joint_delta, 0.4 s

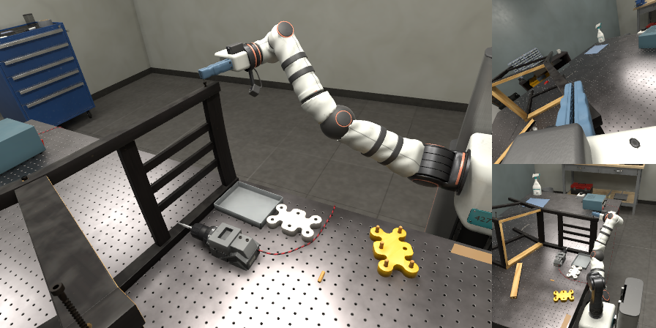R joints 137 58 45 10 -90 -33, 248 -706 362, 86 -50 -9, -50 -85 -15, 3. Torso joints 489. Camera 876 -182 627, -68 -47 -56, -51 86 -10

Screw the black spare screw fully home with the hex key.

R193522723421537739497
